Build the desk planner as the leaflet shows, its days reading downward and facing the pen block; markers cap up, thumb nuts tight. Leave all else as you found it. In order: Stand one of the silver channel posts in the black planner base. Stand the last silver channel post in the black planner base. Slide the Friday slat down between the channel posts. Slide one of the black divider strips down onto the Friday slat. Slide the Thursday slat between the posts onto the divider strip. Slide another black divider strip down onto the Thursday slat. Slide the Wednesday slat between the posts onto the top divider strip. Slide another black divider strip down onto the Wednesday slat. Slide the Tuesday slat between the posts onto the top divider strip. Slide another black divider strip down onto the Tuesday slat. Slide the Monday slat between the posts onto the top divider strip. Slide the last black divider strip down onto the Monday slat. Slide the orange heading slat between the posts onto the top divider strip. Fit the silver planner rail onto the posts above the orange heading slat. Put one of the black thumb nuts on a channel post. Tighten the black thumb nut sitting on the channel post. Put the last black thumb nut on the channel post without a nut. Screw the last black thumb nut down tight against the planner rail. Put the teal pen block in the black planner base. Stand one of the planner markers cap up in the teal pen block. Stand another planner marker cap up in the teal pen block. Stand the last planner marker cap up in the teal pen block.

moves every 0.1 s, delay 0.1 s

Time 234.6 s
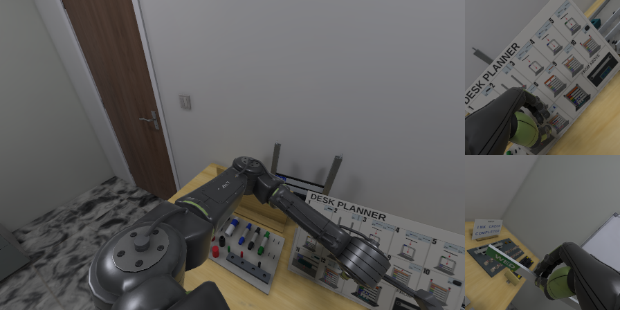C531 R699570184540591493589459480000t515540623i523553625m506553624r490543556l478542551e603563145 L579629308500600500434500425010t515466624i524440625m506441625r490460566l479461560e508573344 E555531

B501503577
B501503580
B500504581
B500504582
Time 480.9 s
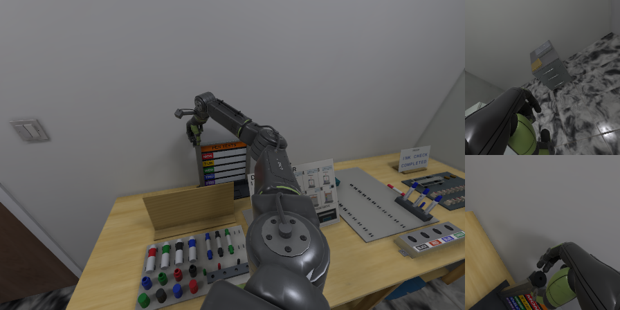C531 R457588426502600500432501574034t515522624i524571625m506571626r490540566l479539560e526559359 L329581148503600502590497543019t517477606i517429608m506456574r490460566l479461560e417552124 E434531

R500499499500468500500
R500498499500479500500
R501498499500489500500
hold
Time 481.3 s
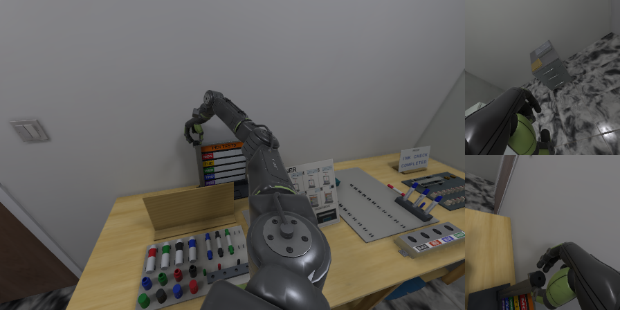C531 R457588426501600500408501540034t515522624i524571625m506571626r490540566l479539560e521558359 L329581148503600502590497543019t517477606i517429608m506456574r490460566l479461560e418551124 E434531

hold
hold
R501499499
Rt500505500i500495500m500494500
hold
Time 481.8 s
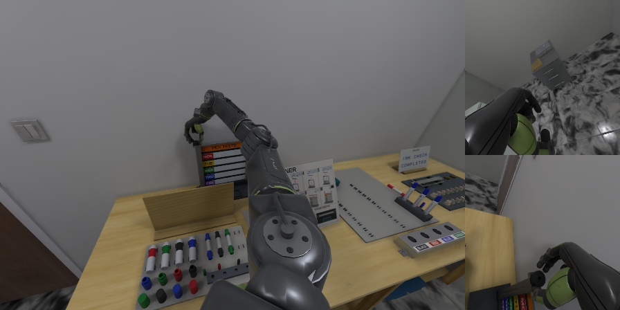C531 R457588426501600500408501538034t515522624i524571625m506571626r490540566l479539560e520558359 L329581148502600502590497543019t517477606i517429608m506456574r490460566l479461560e418551124 E434531

Rt500505500i500495500m500494500
Rt500505500i500496500
Rt501510498i499495499m500495498r500500499l500500499
R501499499t502521493i498491497m500490495r500500497l500500498
R501499499500503500500t503527490i498487496m499487494l501500497
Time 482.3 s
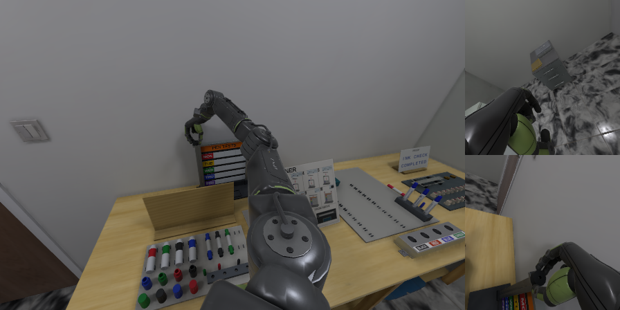C531 R457588426502600500408501538024t515526625i524566626m506565626r490540566l479539559e520558359 L329581148503600502590497543019t517477606i517429608m506456574r490460566l479461560e418551124 E434531

R501500499501509500500t502524491i498489496m499489495r500500497
R501500499501519500500t502525491i498487496m500487495r500500497l501501497
R501499499500531500500r500500497
R501499499500540500500r500500497l500500498
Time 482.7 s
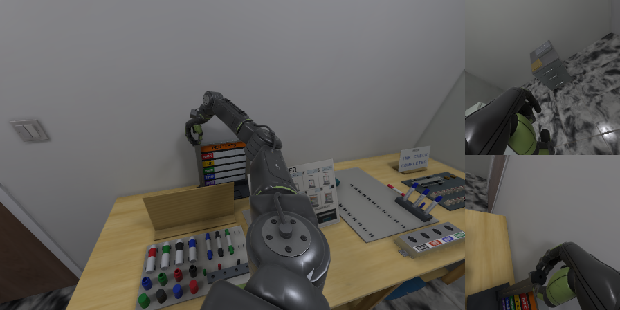C531 R457588426502600501415501552021t515528624i524565625m506564625r490540562l479539556e524559359 L329581148503600502590497543019t517477606i517429608m506456574r490460566l479461560e418551124 E434531

R500500499500544500500t502524492r500500497l500500498
R499500499500545501500t502522493i498489497m499488496l500500498
R499500499501545501500t502521494m499489496r500501497l500501498e481498502 Le500500501
R500500499500546500500t503519494i499490497
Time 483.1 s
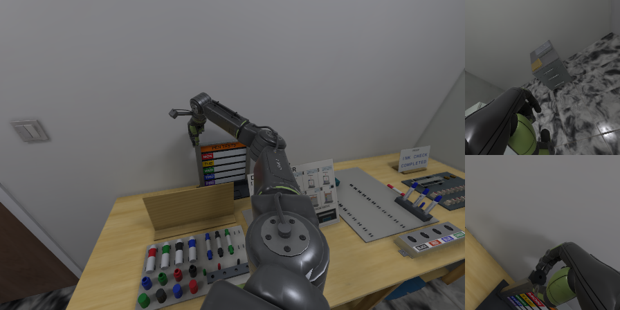C531 R457588426502600500462500592022t514528624i524565625m507564625r490540559l479540553e525559359 L329581148502600502590497543019t517477606i517429608m506456574r490460566l479461560e417551124 E434531

R501500500500546500500t503518495i499491498m500490497l500501499
R500500500500545500500t503517495i499492498m500491497r499501499l500501499
R500500499500544500500
R501500499500538500500t502516496m499492497r500502499
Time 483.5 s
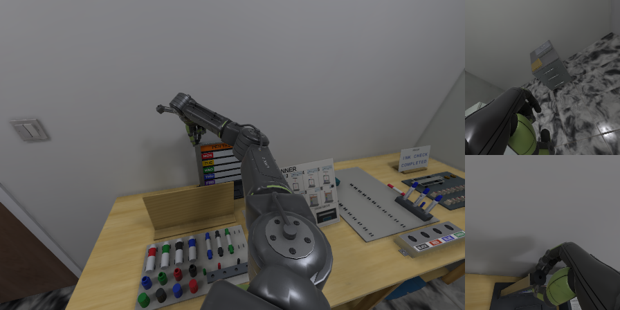C531 R457587426501600501528499596022t515528624i524565625m506564626r490541557l478541551e511558359 L329580148502600502590497543019t517477606i517429608m506456574r490460566l479461560e417551124 E434531

R501500499499527500500t502515496i498493498
R501500498499516500500
Rm500493497
Rm500492497
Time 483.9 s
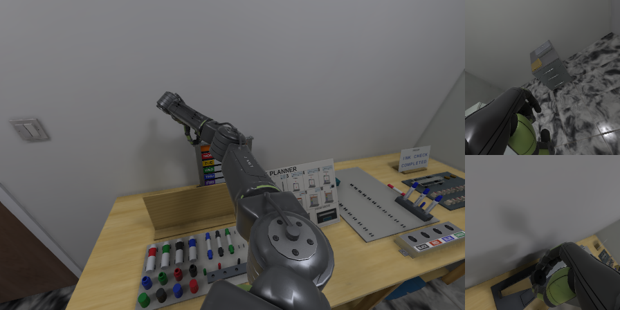C531 R457587426501600501565499576022t515527624i524565625m505564625r490543556l478541551e497555356 L329580148503600502590497543019t517477606i517429608m506456574r490460566l479461560e418551124 E434531

R502500500500500500500t502517496i499492498
Rt502517495
Rt501510498i499495499m500495499
Rt500501500i500499500m500499500
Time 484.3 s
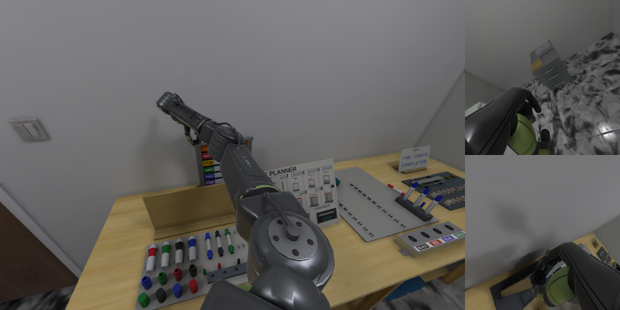C531 R457587426502600501566498575022t515527624i524565625m505564625r490543556l478541551e496555356 L329580148502600502590497543019t517477606i517429608m506456574r490460566l479461560e418551124 E434531

Rt500498500i500502500m500502500
Rt500496500i500504500m500504500
Rt500495500i500506500m500507500r500499502l500499501
Rr500499504l500499503
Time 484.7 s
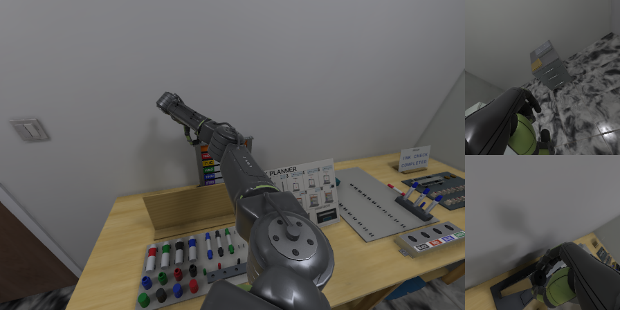C531 R457587426502600501566498575029t515524625i524568626m506567626r490543556l478541551e496555356 L329580148503600502590497543019t517477606i517429608m506456574r490460566l479461560e418551124 E434531

Rt500499500i500502500l500499503
Rm501501500r500499506l501499505
R501499499500497500500r499500504l500500503
R501499499500491500500r499501503l500500503
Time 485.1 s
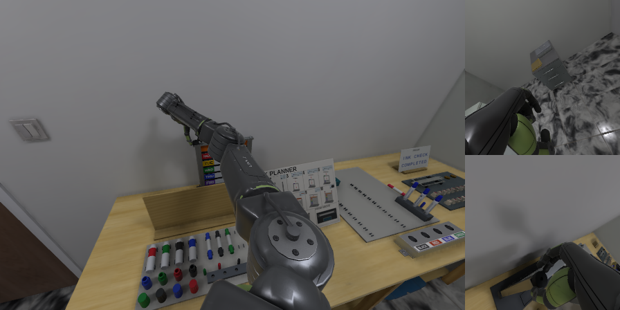C531 R457587426502600501566498575035t515522625i524572626m506572626r490541562l479540556e496555356 L329580148503600502590497543019t517477606i517429608m506456574r490460566l479461560e418551124 E434531

R501499499500481500500r500500502e523503506
R502499500500469500500l500500502
R502499499499460500500
R502498499499456500500r500499501l501500501
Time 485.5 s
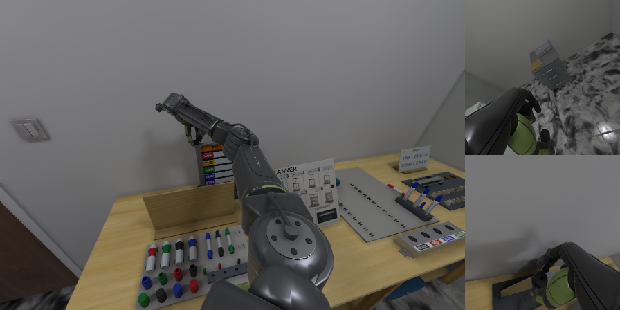C531 R457587426502600501535499594035t515522625i524572626m506572626r490541565l478540558e506557358 L330580148503600502590497543019t517477606i517429608m506456574r490460566l479461560e418551124 E434531

R501498499500455501500
R501499499500455501500r500499501l501499501e533499500
R500499499499455500500
R500498500499454500500
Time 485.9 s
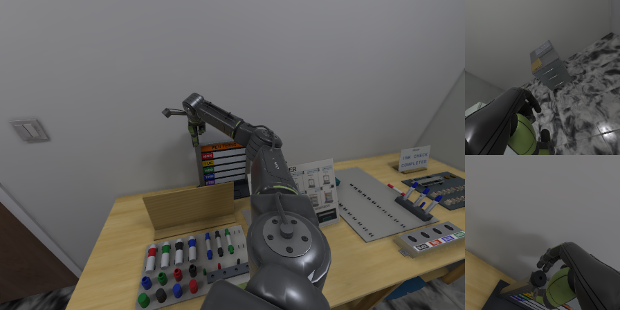C531 R457588426502600500468500595034t515522625i524572626m506572626r490540566l479539559e523559359 L329580148502600502590497543019t517477606i517429608m506456574r490460566l479461560e417551124 E434531

R501499500500455501500
R502498500500457501500
R502498499500463500500
R500499499500473500500
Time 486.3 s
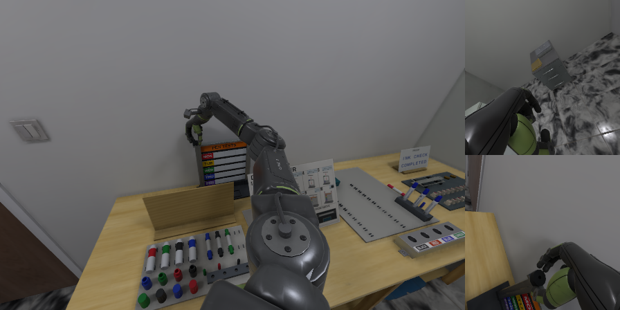C531 R457588426502600500417501556034t515522625i524572626m506572626r490540566l479539560e525559359 L329581148503600502590497543019t517477606i517429608m506456574r490460566l479461560e417551124 E434531

R500499499500485500500
R501499499500494500500
hold
hold
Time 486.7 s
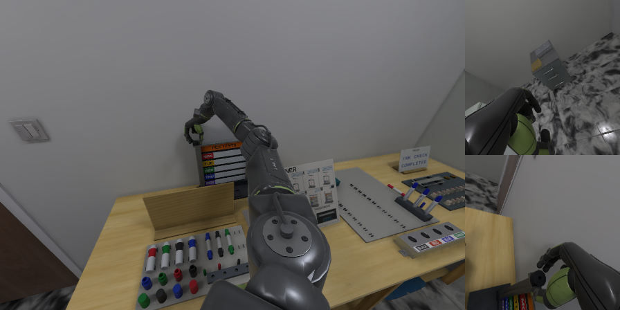C531 R457588426502600500408502538034t515522625i524572626m506572626r490540566l479539560e520558359 L329581148503600502590497543019t517477606i517429608m506456574r490460566l479461560e418551124 E434531

hold
R501499499
Rt500505500i500494500m500494500
Rt500506500
Ri500494500m500494500
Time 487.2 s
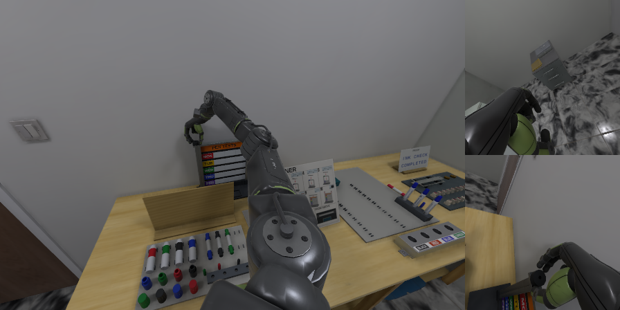C531 R457588426502600500408502538032t515523625i524570626m506570626r490540566l479539560e520558359 L329581148502600502590497543019t517477606i517429608m506456574r490460566l479461560e418551124 E434531

Rt500501499i500498499m500499499
Rt501511497i499494498m500495498r500500499l500500499
Rt502523493i498489497m499490496r500500497l500500497
Rt503531488i498485495m499486494
R501498499500506500500t503530489i498484495r500500497l501500497
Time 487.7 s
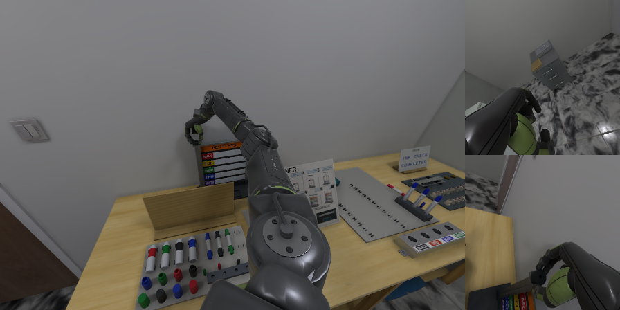C531 R457588426502600500408502538023t515527624i524566625m506565625r490540565l479539559e520558359 L329581148503600502590497543019t517477606i517429608m506456574r490460566l479461560e418551124 E434531

R501498499501514500500t504527490r500500497l501501497
R501498499501525500500t504520494i498488496m500491496r500500497
R501498498500536501500t504518495i498489497m500492497r500500497l500500498
R500498498500543501500t504516496i498490498m500493498r500500497l500500498
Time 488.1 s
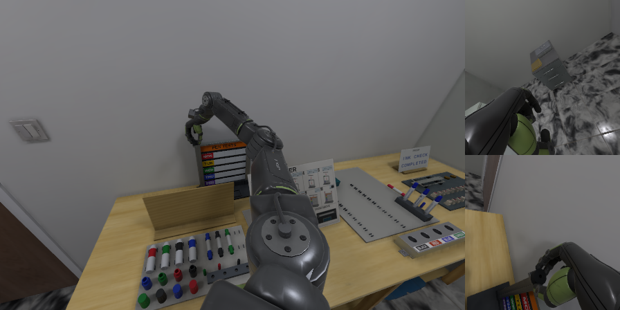C531 R457588426502600501418502557021t514529624i525565625m506564625r490540561l479540555e525559359 L329581148503600502590497543019t517477606i517429608m506456574r490460566l479461560e418551124 E434531

R499498499500545500500t504516496m500494498l500500498e496497501
R499498499500545500500i498490497r500501498l500501498 Le499504501
R499499499501545500500t503516496i498491497
R500499499501546500500t503514496i498492497m500495498l500501499
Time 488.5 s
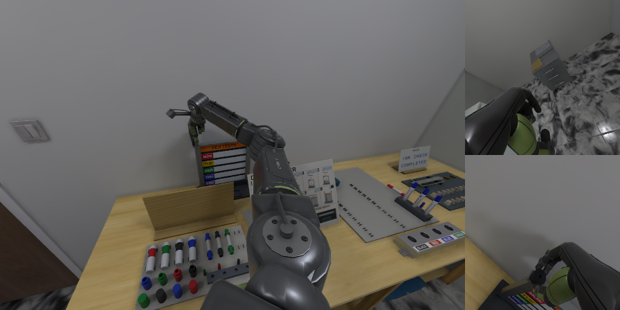C531 R457588426502600500469500595022t514528624i524565626m506564625r491540558l479540552e524558359 L329581148502600502590497543019t517477606i517429608m506456574r490460566l479461560e417551124 E434531

R501499500500546501500t503513497r499501499l500501499
R501499500500545501500e455493497 Le499501501
R501499499500542500500t504517495i498490497m500494497r499502499
R501499498500532499500t504519494m500493497
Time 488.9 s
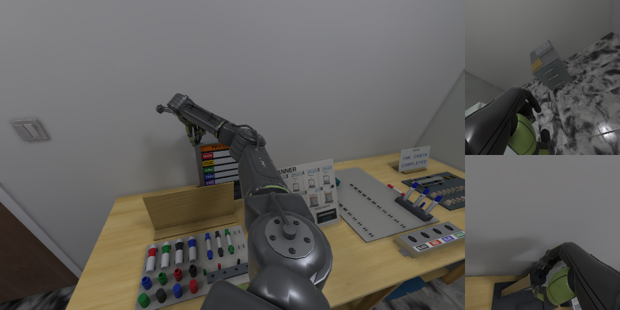C531 R457588426501600501536499593022t514527624i524565625m506564625r490541557l478541551e509557359 L329580148502600502590497543019t517477606i517429608m506456574r490460566l479461560e417552124 E434531

R501499498500521499500i498489497
R501499498500511500500
Rt503515496i499490497m500494498
R502499499
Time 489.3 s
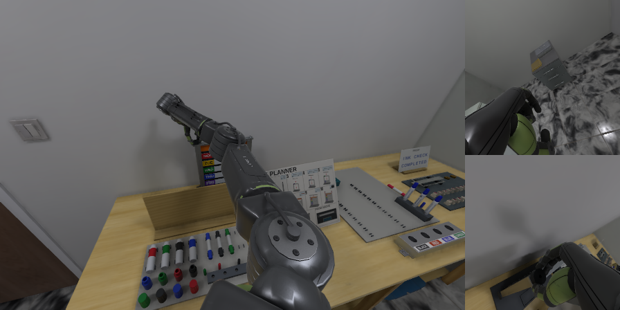C531 R457588426502600501566498575022t515528624i524566626m506564625r490542556l478542551e497555356 L330581148503600502590497543019t517477606i517429608m506456574r490460566l479461560e418552124 E434531

hold
Ri498490497m500495498
hold
Rt502512497i498492498m500496499
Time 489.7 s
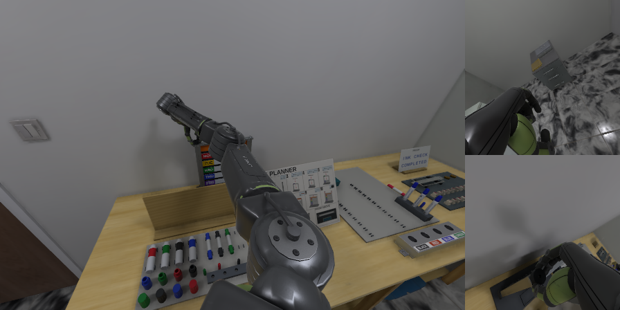C531 R457588426502600501566498575022t515528624i524566625m506564625r490542556l478542551e496555356 L329580148502600502590497543019t517477606i517429608m506456574r490460566l479461560e418552124 E434531

Rt501504499i499497499m500498499
Rt500499500i500501500m500501500
Rt500497500i501503500m500503500
Rt500496500i501505500m500505500
Rt500495500i500505500m500506500r500498503l501498502
Rt500497500i499503500r500498506l501498505
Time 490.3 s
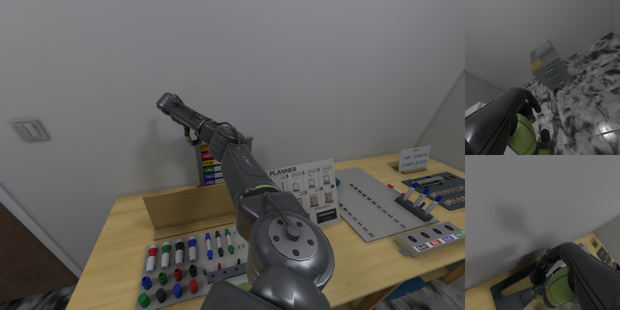C531 R457588426502600501566498575030t515524624i525570626m506568625r490542556l478541551e496555356 L329580148503600502590497543019t517477606i517429608m506456574r490460566l479461560e418552124 E434531

Rt500499500i499500500m500502500r500498506l501498505
Rr500500503l500499503
R501499499500494500500r500500502l500500502
R501499499499486500500r500500502l500500502
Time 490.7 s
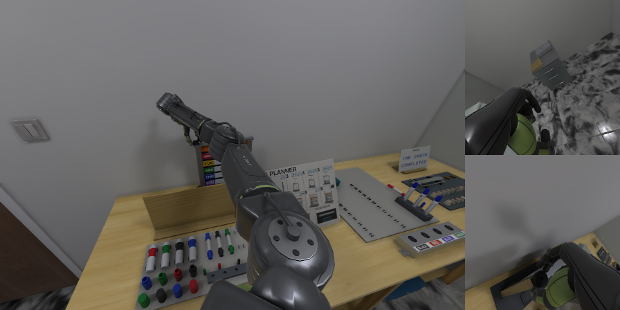C531 R457588426502600501565498576034t515522624i524571626m506572625r490540562l479539556e496555356 L329580148503600502590497543019t517477606i517429608m506456574r490460566l479461560e418552124 E434531

R502499500499475500500
R502499500500464500500r500500502l501500502
R502498499500458500500r500500502
R501498499499456500500
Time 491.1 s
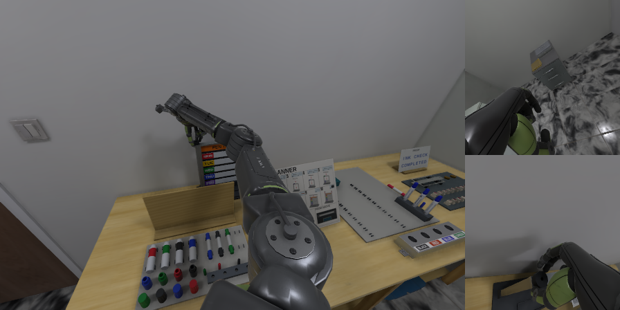C531 R457588426502600501527499596034t515522624i524571626m506572625r490540565l479539559e509558358 L330580148503600502590497543019t517477606i517429608m506456574r490460566l479461560e418552124 E434531

R501498499499455501500l500500501
R500498499500455501500
R501499499500455501500e521497498 Le500500501
R501499499499455500500
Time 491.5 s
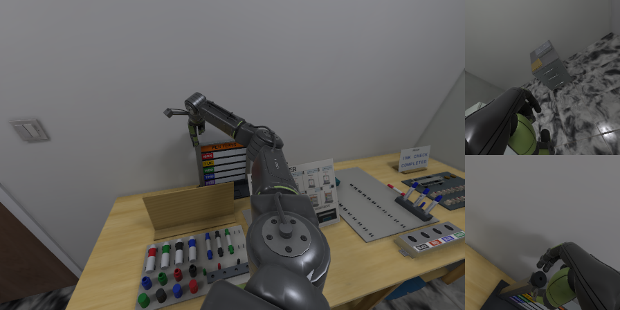C531 R457588426502600500461501592034t515522624i524571626m506572625r490540566l479539560e524559359 L329580148503600502590497543019t517477606i517429608m506456574r490460566l479461560e417552124 E434531

R502498500500457501500
R501499500500459501500
R501499500500468500500
R500498499500479500500
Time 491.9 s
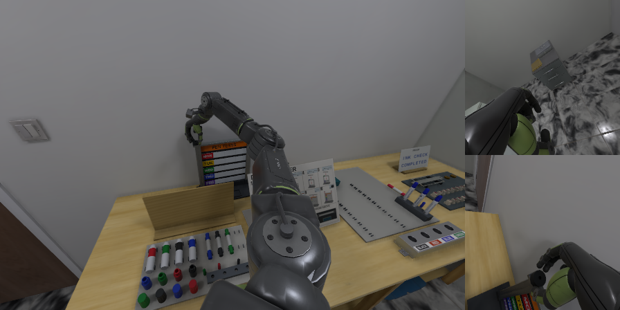C531 R457588426502600500414501552034t515522624i524571626m506572625r490540566l479539560e524558359 L329580148503600502590497543019t517477606i517429608m506456574r490460566l479461560e417552124 E434531

R500498499500490500500
R501499499500497500500
hold
hold
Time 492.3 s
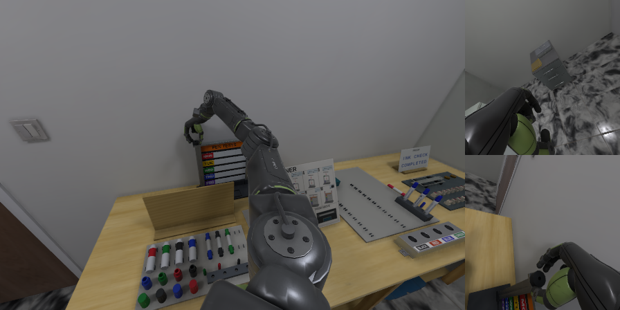C531 R457588426501600500408501540034t515522624i524571626m506572625r490540566l479539560e520558359 L329580148503600502590497543019t517477606i517429608m506456574r490460566l479461560e418552124 E434531

hold
R501499499
Rt500505500i500494500m500495500
hold
Ri500494500m500495500
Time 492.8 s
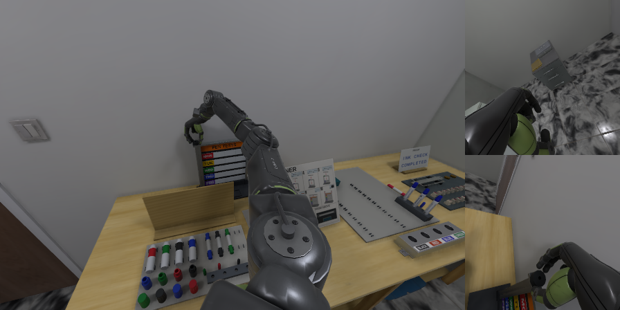C531 R457588426502600500408501540029t515524624i524568626m506569625r490540566l479539560e520558359 L329580148503600502590497543019t517477606i517429608m506456574r490460566l479461560e417552124 E434531

Rt500501500m500496500
Rt501509498i499495499m500497499r500500499l500500499
Rt502518495i498491497m499494497r500500497l501500497
Rt502522493i498490496m499492496
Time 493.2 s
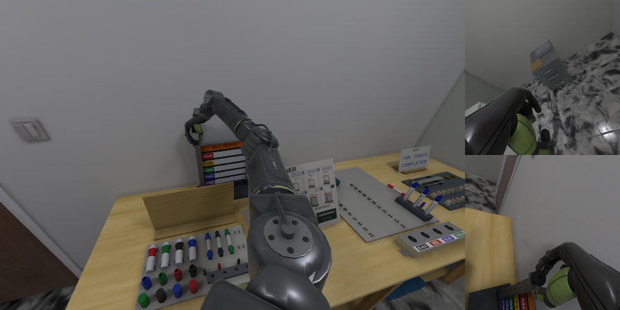C531 R457588426502600500408501540024t515526624i524565626m506565625r490540565l478539559e520558359 L329580148503600502590497543019t517477606i517429608m506456574r490460566l479461560e417552124 E434531

Rr500500497l501501497
R501498499501503500500t502521494i499488497m500491497r500500497l501501497
R501498498501509500500t502520494
R501498499500519500500r500500497l500500498
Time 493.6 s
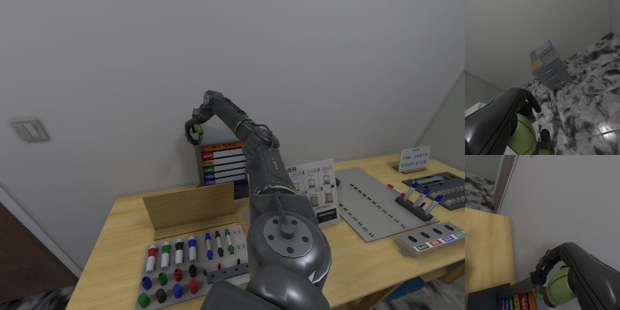C531 R457588426502600501410501543021t514528624i524565625m506564624r490540561l479540555e521558359 L329580148503600502590497543019t517477606i517429608m506456574r490460566l479461560e417552124 E434531

R501498499500531500500
R500499499500540500500t503518495i498490497m500492497r500501497l500500498
R500499499500543501500t503517495m500493497l500501498
R500499499501545501500t504519494i498489496m500492497r500501498
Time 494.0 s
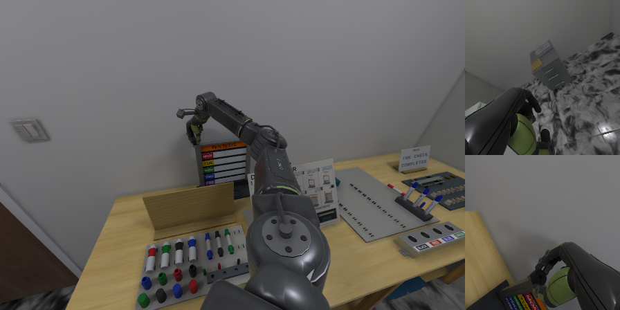C531 R457588426502600500440501580022t514528624i525564626m506564625r490541558l479540553e526559359 L329580148502600502590497543019t517477606i517429608m506456574r490460566l479461560e417552124 E434531

R500499499501546500500t504520494r500501498l500501499e481497502
R500499499500546500500l500501499
R500499500500545500500t504521494m499491497r500501499
R500499500500544500500i497488497r499502499
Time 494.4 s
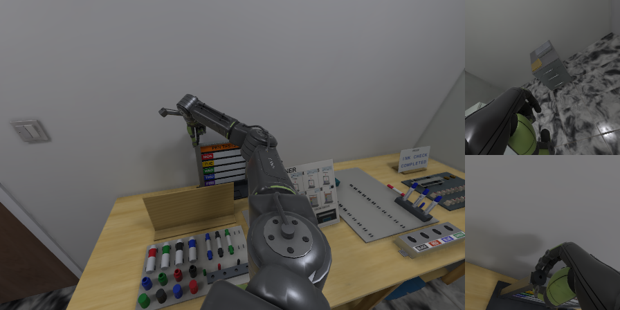C531 R457589426502600501504499600021t514528624i525564625m506564625r490542556l478541551e519559359 L329581148503600502590497543019t517477606i517429608m506456574r490460566l479461560e417552124 E434531

R501499499500543500500
R501499498500538500500
R501499498500527500500t504519494i498489496m500492497
R501499498500516500500t504517495m500493497
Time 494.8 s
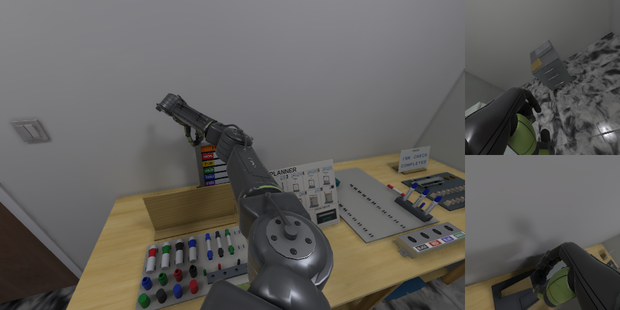C531 R457588426502600501559498581021t514528624i524565626m505564625r490543556l478542551e501557357 L329581148503600502590497543019t517477606i517429608m506456574r490460566l479461560e418552124 E434531

R502499499t503514496i499491497m501495498
Rt503511497i499493498m501496499
Rt502512497i499492498
Rt502514496
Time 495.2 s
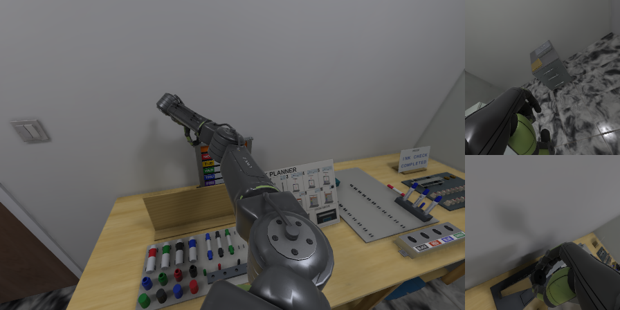C531 R457588426502600501566498575022t515527624i524565626m507564625r490543556l478542551e496556356 L330581148502600502590497543019t517477606i517429608m506456574r490460566l479461560e418552124 E434531

Rt501508498i499495499m500497499
Rt500501500i500499500m500499500
Rt500498500i500502500m500502500
Rt500496500i500504500m500504500
Rt500495500i500506500m500506500r500499502l500500501
Rt500497500m500505500r500498504l500499504
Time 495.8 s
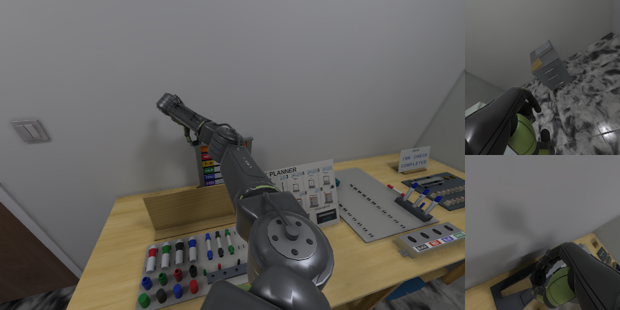C531 R457588426502600501566498575029t515524624i524568626m507568625r490543556l478542551e496556356 L329581148503600502590497543019t517477606i517429608m506456574r490460566l479461560e418552124 E434531

Rr501497505l500499503
Ri499500499r500499506l501498505
R501499499500497500500r500500504l501500503
R501499499500491500500r500501503l500500503
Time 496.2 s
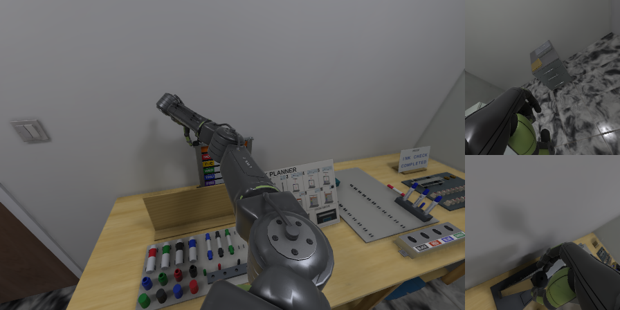C531 R457588426502600501566498576034t515522624i524571625m507572625r490540562l478540556e496556356 L329581148503600502590497543019t517477606i517429608m506456574r490460566l479461560e418552124 E434531

R502499499500481500500r500500502l500500502e524502506 Le500500501
R502499500500469500500r500500502
R502499499499461500500
R502498499499457500500r500499501l501500501
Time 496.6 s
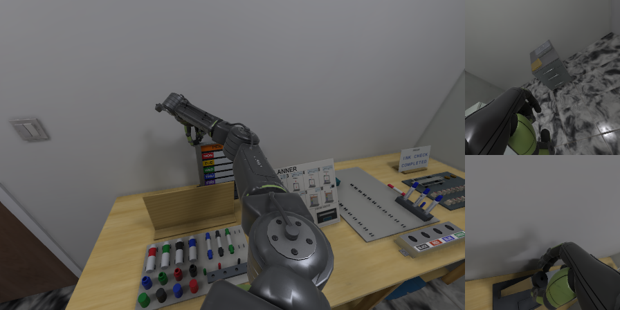C531 R457587426502600501535499594035t515522624i523571625m507572625r490541565l478540558e507557358 L330580148503600502590497543019t517477606i517429608m506456574r490460566l479461560e418551124 E434531

R501499499499456500500
R500499499500456501500l501499501
R500498499500456501500
R501498500499455501500
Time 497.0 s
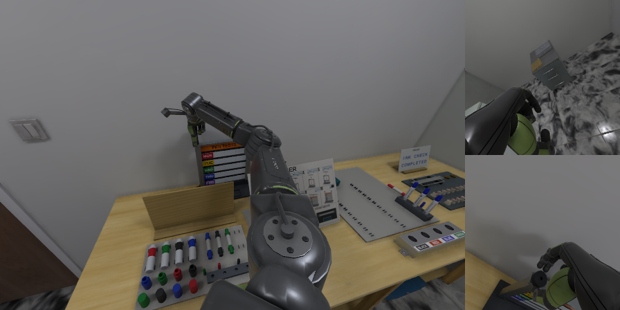C531 R457588426502600501470500595035t515522624i523571625m507572625r490540566l479539560e522558359 L329580148503600502590497543019t517477606i517429608m506456574r490460566l479461560e418551124 E434531

R502498500499456500500e506497500
R502499500500457500500
R501498500500463501500
R500500499500474501500
